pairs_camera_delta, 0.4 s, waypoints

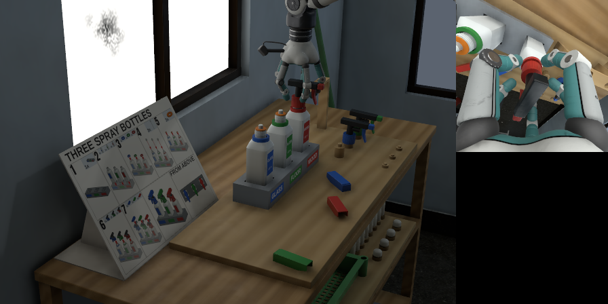R 190 -160 2019, 0 92 40, 84 -22 51, 58, tips 0 -37 147, 35 -12 146, 22 29 146, -21 30 146, -35 -11 146. Base. Camera 882, 1 -92 -40

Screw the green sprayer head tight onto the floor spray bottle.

position x=+5 y=-63 z=-17 rotation rx=+0.1 ry=-7.4 rz=-3.2 grip=-1 thumb thumb_x=+0 thumb_y=+0 thumb_z=+0 index index_x=-1 index_y=+0 index_z=+0 middle middle_x=+0 middle_y=+1 middle_z=+0 ring ring_x=-1 ring_y=-1 ring_z=+0 little little_x=-1 little_y=+0 little_z=+0 | base forward=+0 left=+0 turn_left=+0.0
